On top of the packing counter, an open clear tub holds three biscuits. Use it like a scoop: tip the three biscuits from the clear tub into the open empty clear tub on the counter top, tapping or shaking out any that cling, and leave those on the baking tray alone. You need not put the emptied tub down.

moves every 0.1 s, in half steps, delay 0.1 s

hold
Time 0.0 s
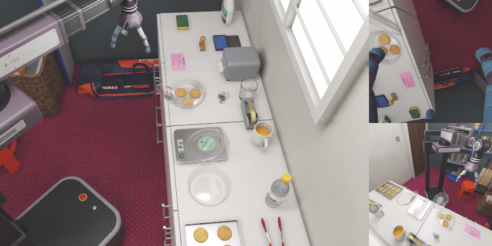C555 R455749523500600500422500563142t500418647i571541647m429541647e438688505

Rt500498499i502501499m498501499
Rt500490495i509505495m491505495
Rt500481488i518510489m482510489
Rt500477483i521512484m479512484
Rt500482485i517510486m483510486
hold
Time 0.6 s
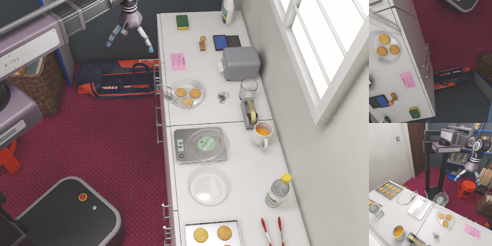C555 R455749523500600500422500563142t500397633i589551635m411551635e438688505

hold
hold
R504500500
R520500499500504500500
R542500499500508500500
R574500500500516500500
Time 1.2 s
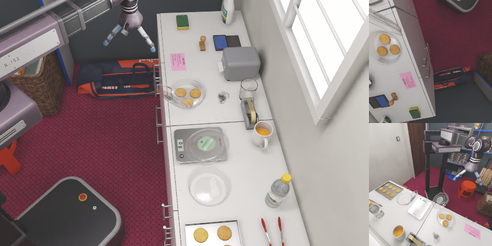C555 R455749523500600500423500564142t500391627i596555629m404555629e438688505

R598500499500520500500
R614500500500524500500
R618500498500524500500
R619500500500524500500
R618500498499524498500
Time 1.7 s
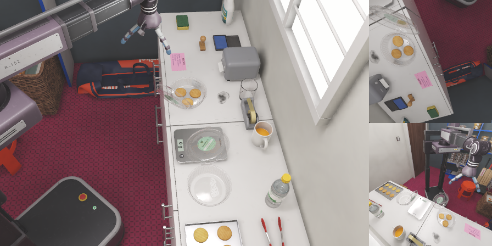C555 R475749523499600500433500574142t500391627i596555629m404555629e457688506

R620500497499526498500
R618500498499524498500
R616500499500524500500
R607500499500522500500
R587500498500518500500
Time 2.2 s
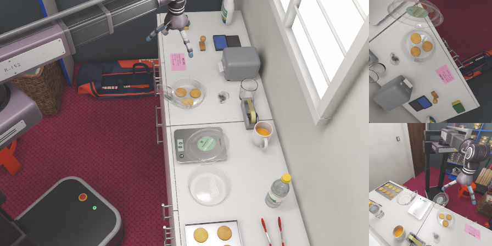C555 R501749522500600500447500585142t500391627i596555629m404555629e481688508

R561500500499512498500
R534500501
R513500500501504497500
hold
hold
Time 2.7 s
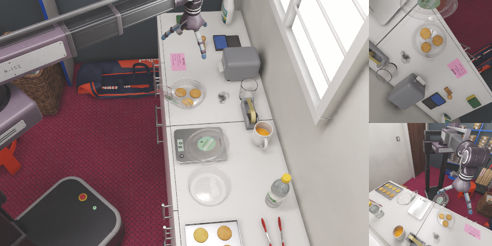C555 R513749522500600500455500589142t500391627i596555629m404555629e493688509

hold
hold
R500502500
R500508500
R500516500e503518501
R500528500e503528501
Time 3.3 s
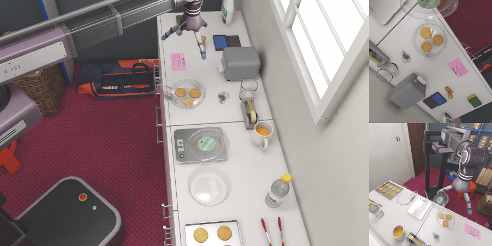C555 R513750522501600500455500590142t500391627i596555629m404555629e492688508

R500538500e503538501
R500550500e503546501
R500558500e503552501
R500568500e503556501
R500572500e503556501
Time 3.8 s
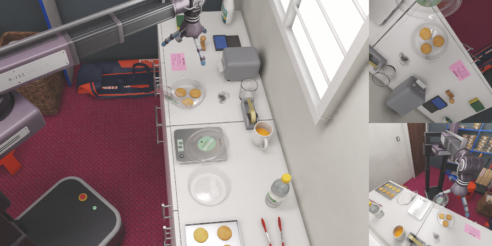C555 R513759522501600500455500590142t500391627i596555629m404555629e492696508

R500568500e503556501
R500570500e503556501
R500568500e503556501
R501572502e503556501
R500570500e503556501
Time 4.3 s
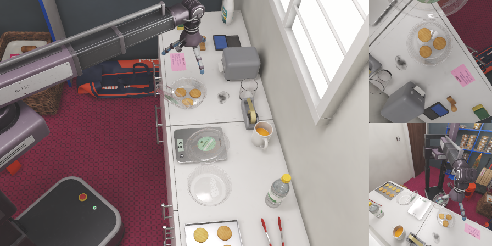C555 R513772522501600500455500590142t500391627i596555629m404555629e492709508

R500570500e503556501
R500570500e501556502
R500570500e503556501
R500570500e503556501
R500570500e503556501
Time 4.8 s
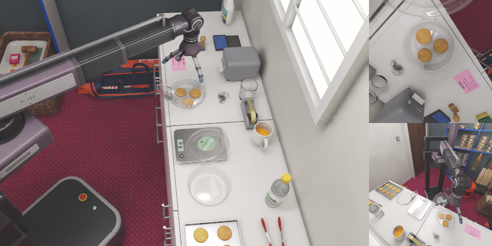C555 R513784522501600500455500590142t500391627i596555629m404555629e492721508

R500570500e503556501
R500570500e503556501
R500570500e503556501
R500568500e503556501
R500568500e503556501
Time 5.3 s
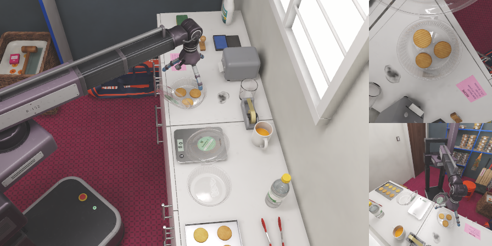C555 R513797522501600500455500590142t500391627i596555629m404555629e492734508

R500570500e503556501
R500570500e503556501
R500568500e503556501
R500570500e503556501
R500566500e503556501
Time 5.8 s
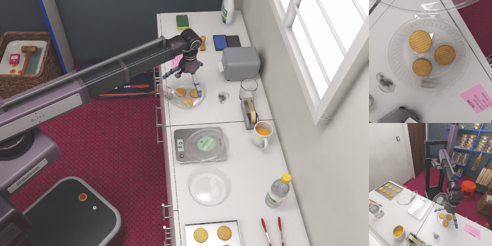C555 R513809522501600500455500590142t500391627i596555629m404555629e492746508

R500560500e503556501
R500550500e503550501
R500536500e503536501
hold
hold
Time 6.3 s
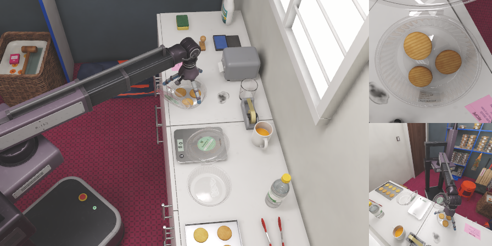C555 R513819522501600500455500590142t500391627i596555629m404555629e492758508

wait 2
R500506500
R500518500e503518501
R500534500e503534501
R500546500e503546501
R500544500e503544501
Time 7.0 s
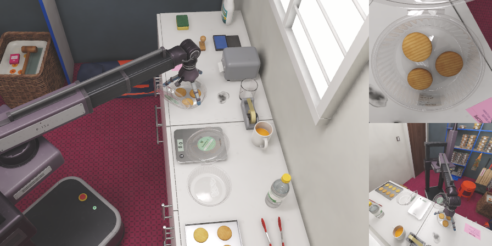C555 R513822522501600500455500590142t500391627i596555629m404555629e492761508

R500530500e503530501
hold
hold
hold
R503500496t500501501i499499501m501499501
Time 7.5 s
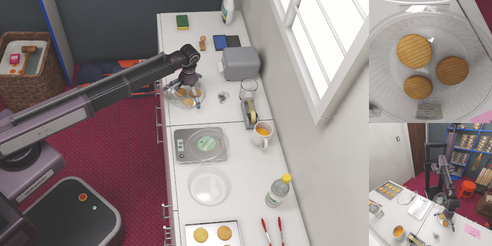C555 R513828522501600500455500590142t500391627i596555629m404555629e492767508

R504500494t500507506i493496505m507496505
R504500494t500512510i489493508m511493508
Rt500511509i490494507m510494507
R501500497t500512509i491495507m509495507
Rm509495507
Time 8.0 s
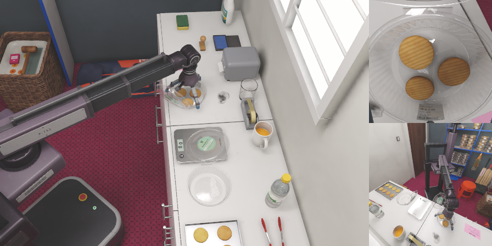C555 R514828521501600500455500590142t500402636i586549636m415549636e493767508

Rt500502501i495497503m505497503
Rt500507503i487492507m513492507
Rt500513505i479488510m520488509
Rt500514506i479488510m521488510
Rm520489509
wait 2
R500498500
R500490500e503490501
R500476500e503476501
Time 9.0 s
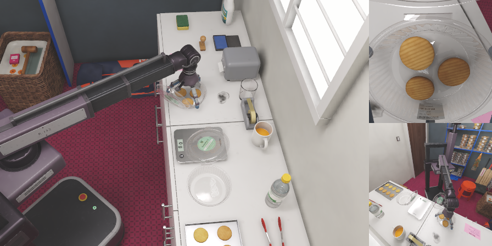C555 R514828521501600500455500590142t500406638i582547638m419547639e493767507

R502460499e503460501
R500446500e503450501
R500434500e503444501
R500430500e503444501
R500428500t500511505i484492507m517490508e503444501
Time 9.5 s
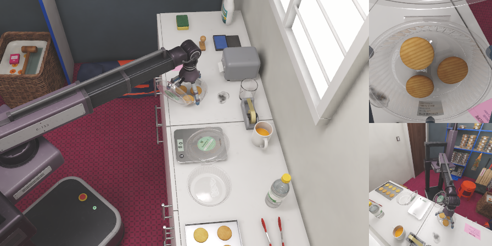C555 R514820521501600500455500590142t500407639i580545640m420546639e493759507

R500430500e503444501
R500430500e503444501
R500430500e503444501
R500430500e503444501
R500430500e503444501
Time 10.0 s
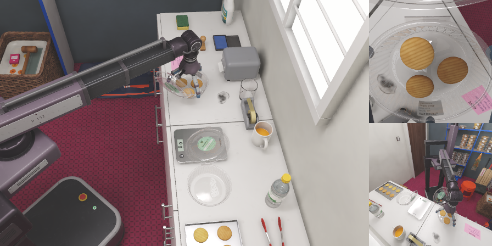C555 R514807521501600500455500590142t500407639i580545640m420546639e493746507

R500430500e503444501
R500430500e503444501
R500430500e503444501
R500432500e503444501
R500438500e503444501
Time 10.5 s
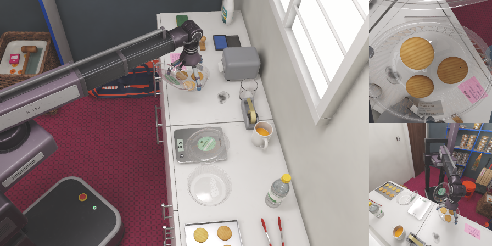C555 R514795521501600500455500590142t500407639i580545640m420546639e493733507

R500448500i485493507m517489508e503450501
R500466500e503466501
hold
hold
hold
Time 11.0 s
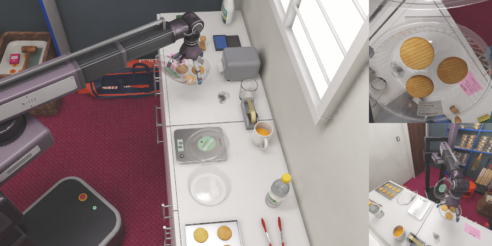C555 R514786521501600500455500590142t500407639i580546640m419545639e493724507

R494500488498498501500
R486500469
R473500438498496501500
R461498410497494499500
R451498390496494497500
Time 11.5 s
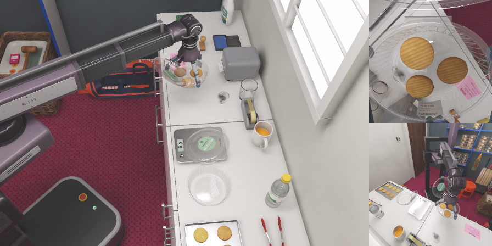C555 R512786516500600499454501589142t500407639i580546640m419545639e491724503

R447500383496492497500t499511505i486492506m518490508
R447500379495492498500
R447500379494492496500
R449498378494492496500
R450498377493492495500
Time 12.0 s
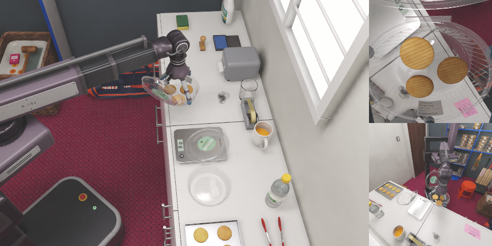C555 R500786489502600496449504586142t500407639i580545639m419545639e478724482

R452498376491492496500
R454498375491492496500
R457498376490492494500
R460498374490492494500
R467496373487490493500t499512505i486493506
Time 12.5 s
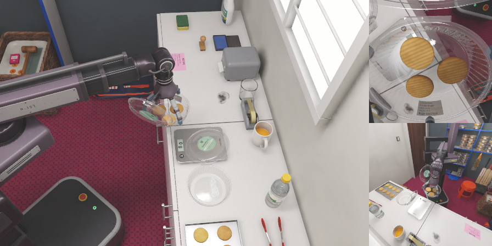C555 R490785462507599491444511582142t500407639i580545639m420545639e464724461

R472496371486490491500
R481494370486490489500
R489492369486490489500
R500490369483488489500
R513488372481488485500
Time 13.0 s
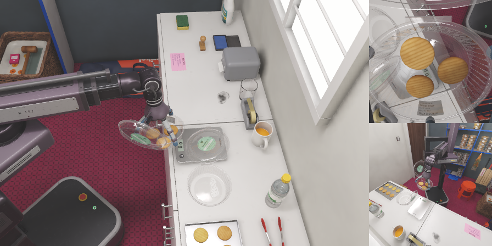C555 R486784434514597483439522576142t500408639i580546639m420546639e453724441

R529484377478488484500
R544480383477488482500
R562476392477486481500
R575472401477486478500
R588468412476486474500
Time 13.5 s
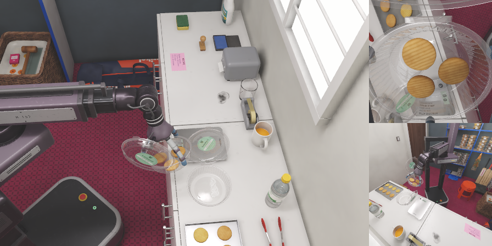C555 R493781411527592472437539567142t500408639i580546639m420546639e451724426

R596464424475488473500
R603458438475488473500
R608452451474488471500
R608444465473488469500
R604438476471488465500
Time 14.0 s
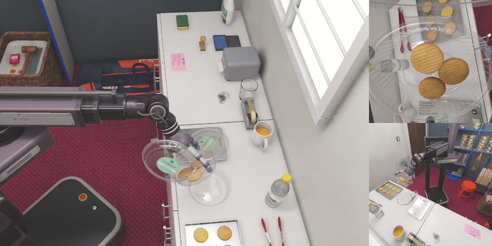C555 R514773394546579460440561552142t500408639i580546639m420546639e460724418

R596432486470490464500
R587428498472490463500
R567424508472492463500
R550422515475494464500
R527424518476496467500
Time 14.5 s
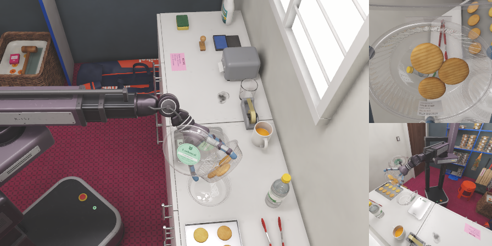C555 R536756391569552449458585531142t500408639i580546639m420546639e468724421

R511430517478496471500
R497442515483498475500t499511505i486493507
R490452512485498480500t499511505
R490466507491500487500t499511505
R494476505493500490500t499511505
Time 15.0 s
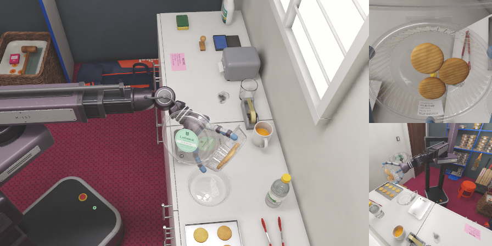C555 R537743394578530445475595517142t500408639i581546639m420546639e465724426

Rt499511505
Rt499511505
R500498500t499511505
Rt499511505i485493507
Rt499510505
Rt499510504m518489508
R500502500t499511504
R500508500t499511504e500506500
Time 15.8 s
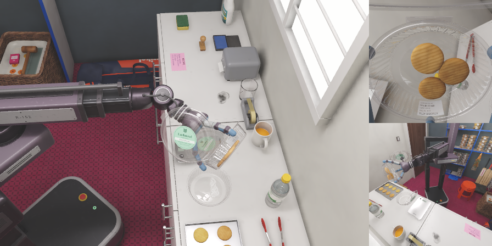C555 R537741395579527444478596515142t500408640i581547639m420546639e464724427

R500518500t499510504i485492507e500518500
R500530500t499510505e500530500
R500540500t499510505e500540500
R500550500t499510505e500548500
R500560500t499510504e500554500
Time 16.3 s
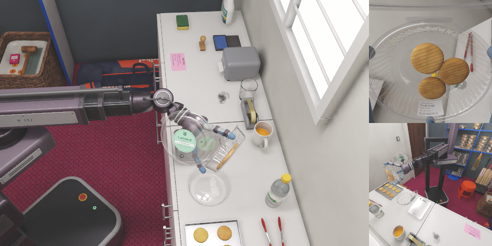C555 R537746395579527444478596515142t500408640i581546639m420546639e464729427

R500570500t499510504e502556499
R500568500t499510504e502556499
R500566500t499510504e502556499
R500562500t499510504e500556500
R500564500t499510504e500556500
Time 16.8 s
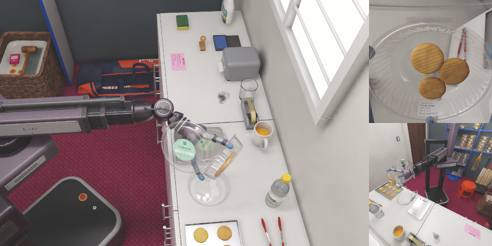C555 R537758395578528445477596516142t500408640i581546639m420546639e464741427

R500564500t499510505e500556500
R500562500t499510505e500556500
R498562501t499510505e500556500
R498562501t499510504e500556500
R500562500t499510504e500556500
